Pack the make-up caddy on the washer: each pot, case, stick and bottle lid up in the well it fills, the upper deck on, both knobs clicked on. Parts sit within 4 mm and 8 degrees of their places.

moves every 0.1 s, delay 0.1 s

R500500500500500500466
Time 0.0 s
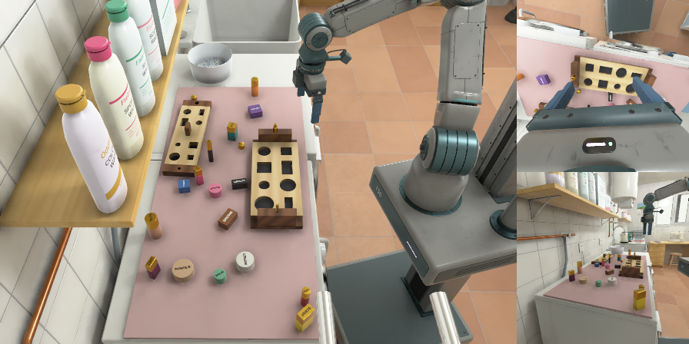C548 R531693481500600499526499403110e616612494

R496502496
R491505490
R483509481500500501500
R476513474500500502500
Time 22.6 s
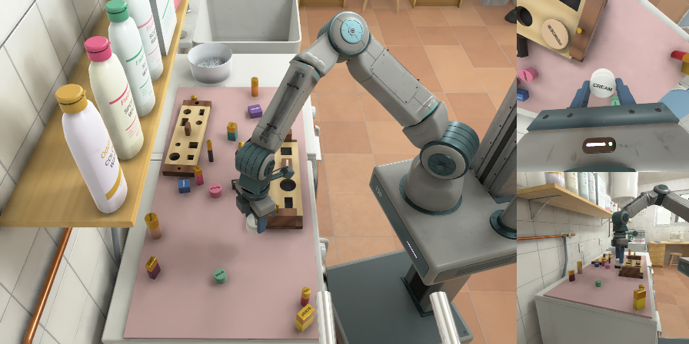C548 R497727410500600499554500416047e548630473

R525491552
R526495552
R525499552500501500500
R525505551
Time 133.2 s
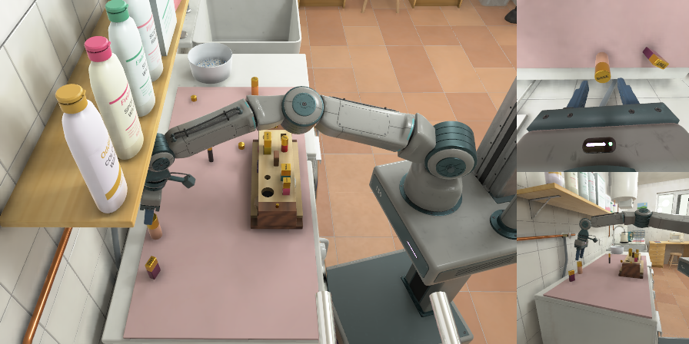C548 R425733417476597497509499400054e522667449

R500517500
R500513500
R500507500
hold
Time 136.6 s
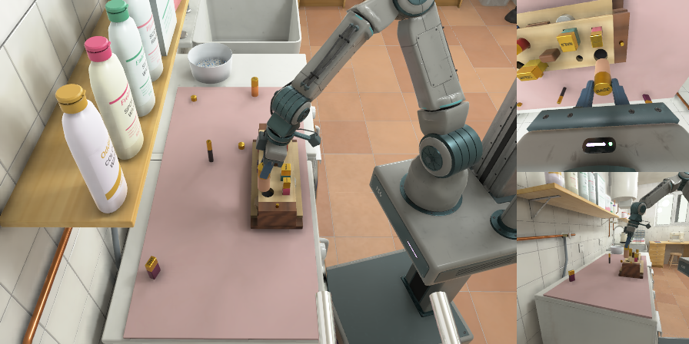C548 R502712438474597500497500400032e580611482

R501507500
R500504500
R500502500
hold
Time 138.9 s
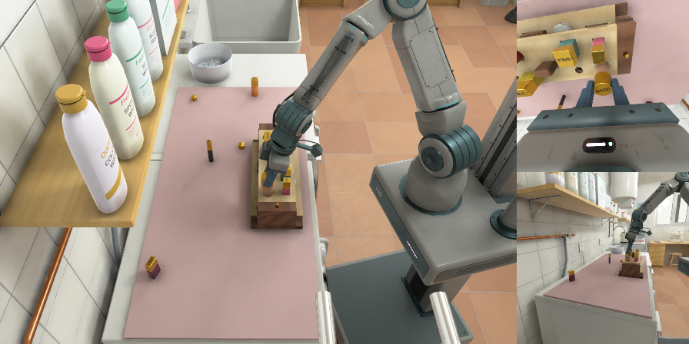C548 R503722439475597500496499400032e576613482

R500501500500500500511
hold
R500500500
hold
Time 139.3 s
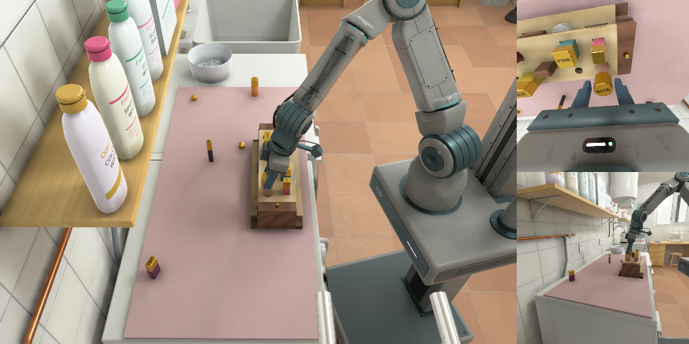C548 R503722439474597501496500400043e576613481

R500498500
R499491501
R498482502
R494473507500500499500
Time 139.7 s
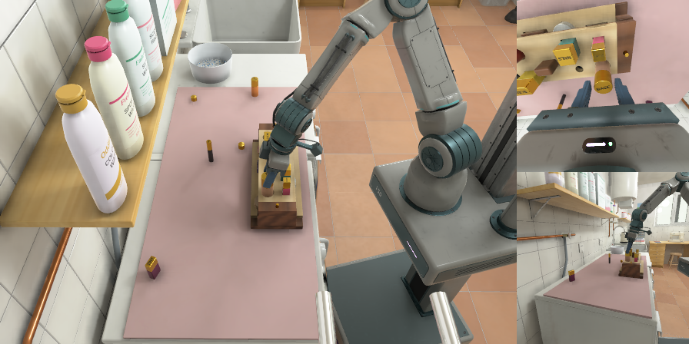C548 R503719439474597501496500400043e577613482

R488471514500500498500
R478478525499501496500
R470489533499501495500
R466500537500501494500
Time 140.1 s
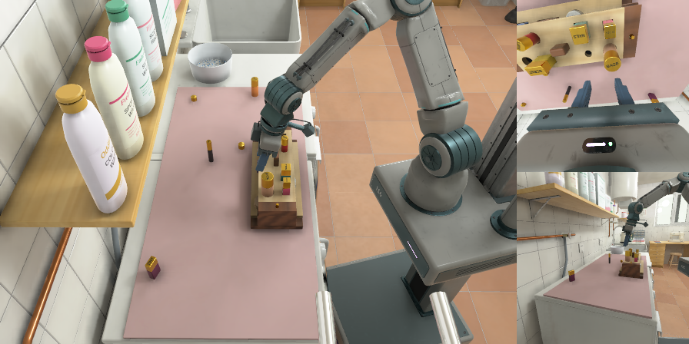C548 R497709446478598500496499400043e580614485

R467508537500500494500
R468512537500500495500
R468515537500501495500
R467516537500501495500
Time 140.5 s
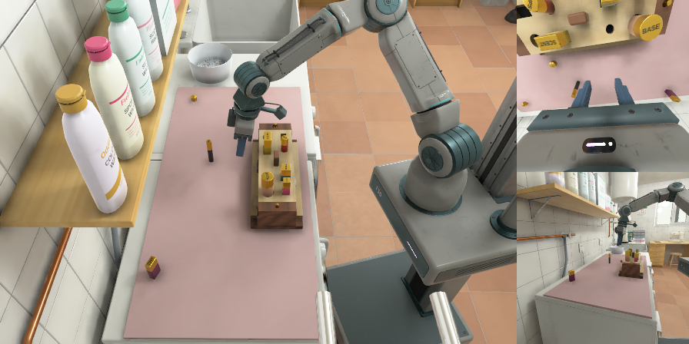C548 R483713462486599499495499400043e570625493

R467517536500501495500
R468517536500501495500
R469517535500501495500
R470516533501501496500
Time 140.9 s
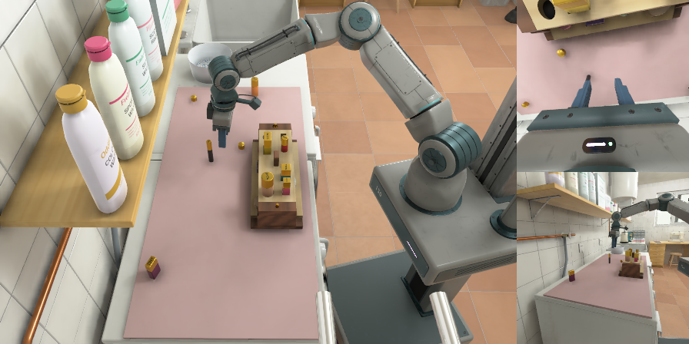C548 R470720476495600499494498400043e559638496

R473515530501500496500
R478513524500500497500
R484512517500500498500
R490510510
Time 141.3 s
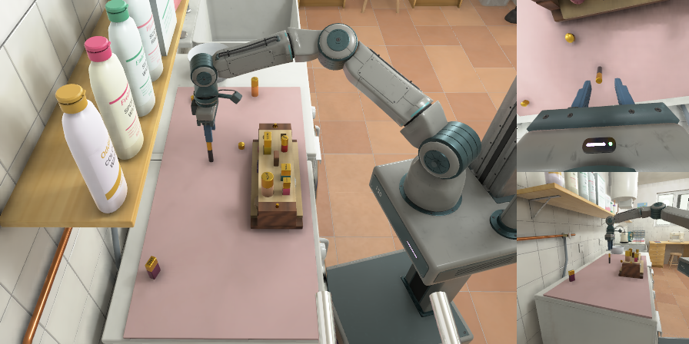C548 R459727487501600498493498400043e548652494

R495508505
R498505502501501500500
hold
R500500499500500500500
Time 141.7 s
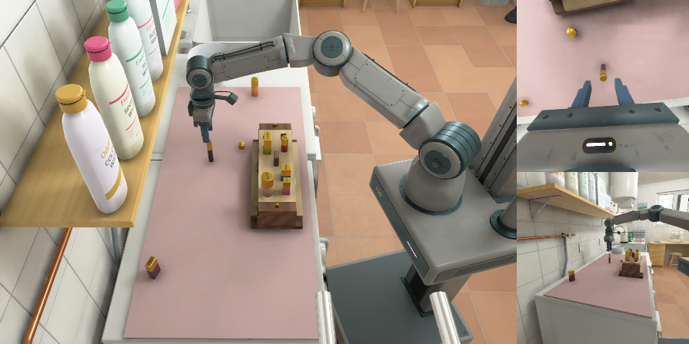C548 R458730490501600499492499400043e544656493

hold
hold
R500506500500500500492
R500513500
R500519500
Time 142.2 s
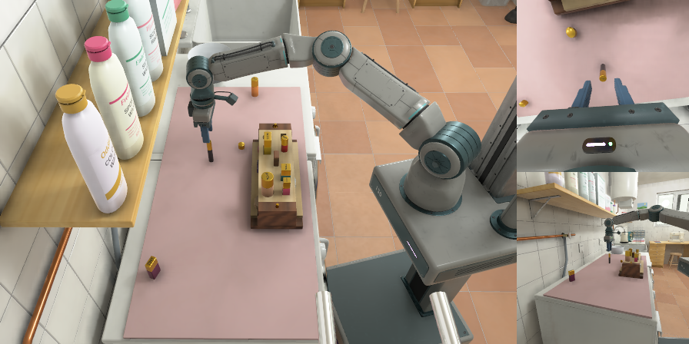C548 R458730489501600499493499400035e544656493

R501520499
R501517499
R500513500
R500508501
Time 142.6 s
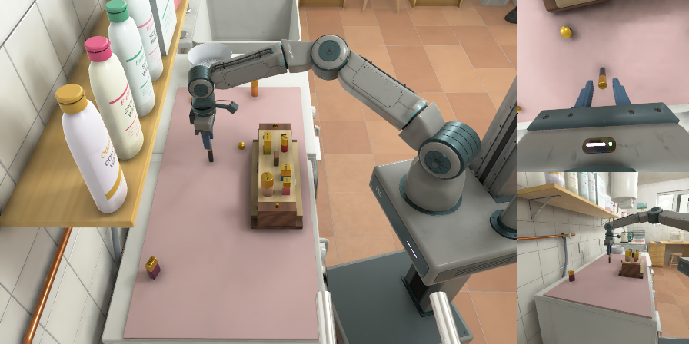C548 R458738489501600499493499400035e544660494

R500504500
hold
hold
hold
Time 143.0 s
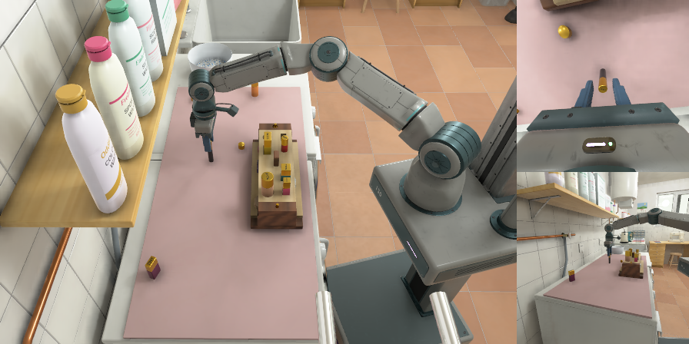C548 R458740489501600499493499400035e543661494

R500500500500500500474
hold
hold
hold
R500497500
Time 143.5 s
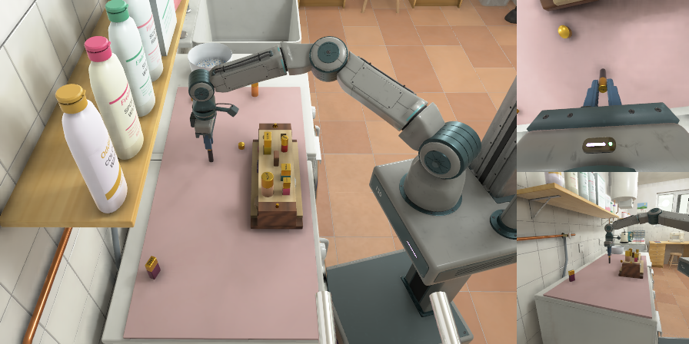C548 R458740489501600499493499400015e543661494

R502492499500500500494
R506486495
R514481490500501500500
R522478482
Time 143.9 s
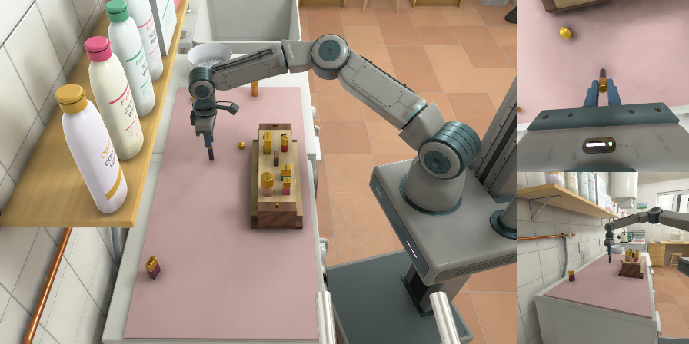C548 R459737488501600499493499400015e545659494

R531476475500502500500
R537477470
R539477469499502500500
R539478468499502499500
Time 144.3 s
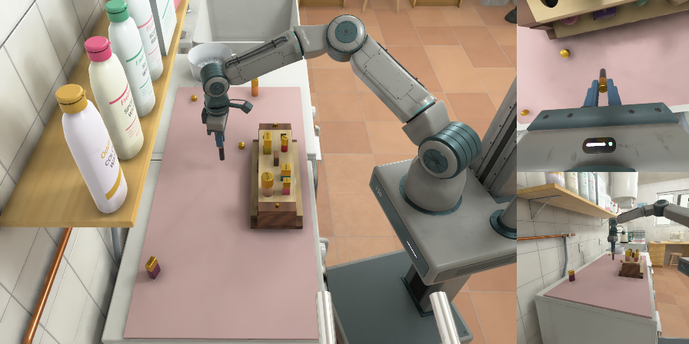C548 R470728479500600500491500400015e554646497

R539478468499503499500
R539479468
R538478469500502500500
R537479470500502499500
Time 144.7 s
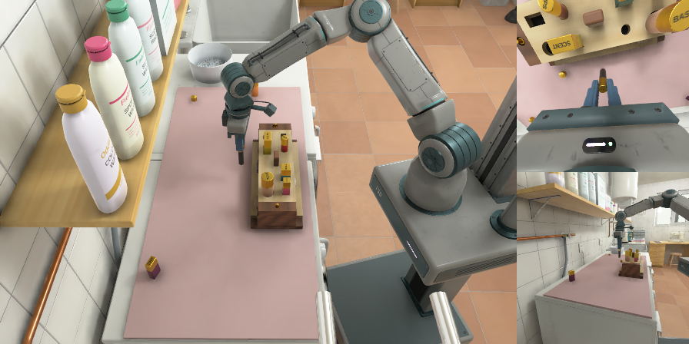C548 R486719467500600499488499401015e565632495

R535481471499502499500
R529489475499502499500
R522498482
R513506489
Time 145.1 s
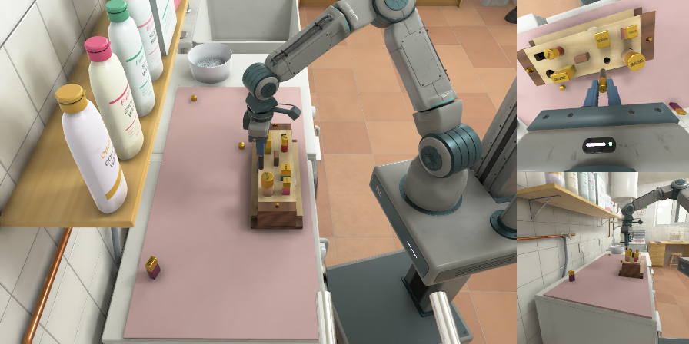C548 R500711456501600499485500401015e575621491

R505509495
R501507499
R500504500
R500502500
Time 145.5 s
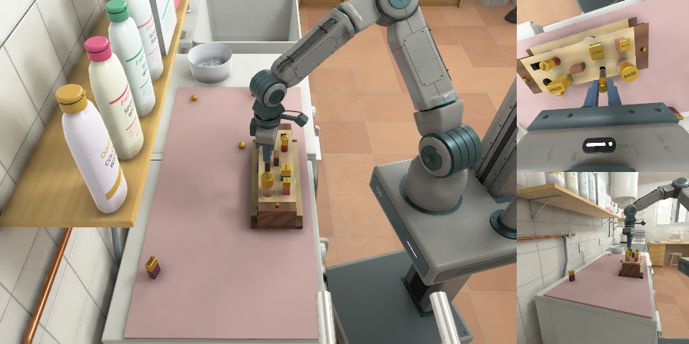C548 R504714453501600499485499401015e575620491

hold
hold
hold
hold
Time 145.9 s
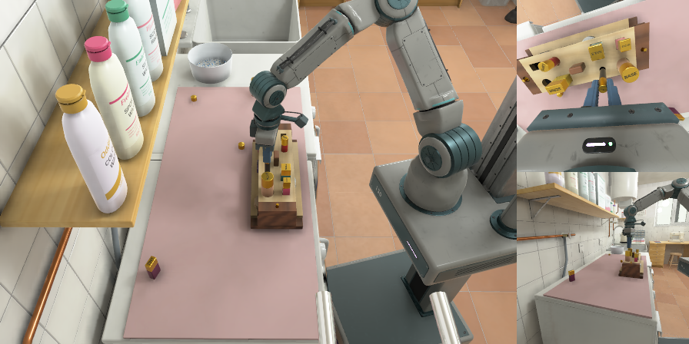C548 R504714453501600499485499401015e575620491

hold
R500501501
R500503501501500501500
R500505500
R500505499
R500505500
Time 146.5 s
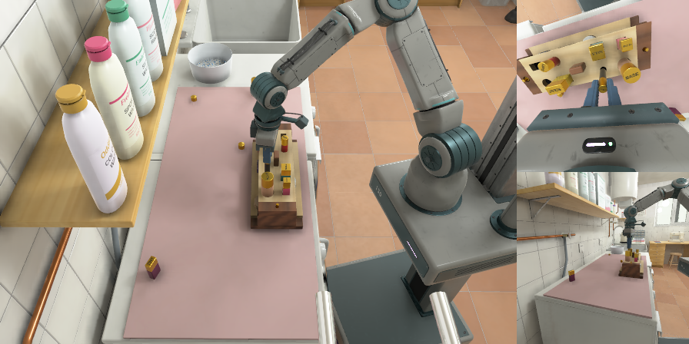C548 R504716453500600500485500401015e575620491

R500505500
R501505500
R501505500
R500506500
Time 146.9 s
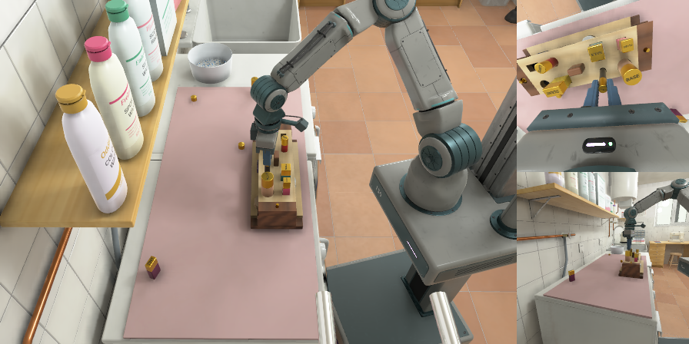C548 R504718453500600500485500401015e574621491

R500505500
R500505500
R500505500
R500504500
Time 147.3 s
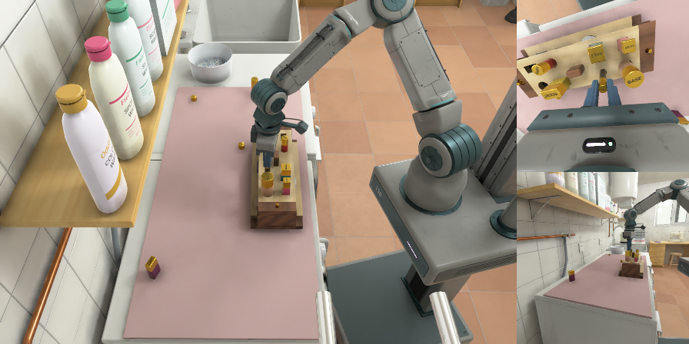C548 R504720453500600500485500401015e573622491

R500502500
hold
hold
R500500500500500500521
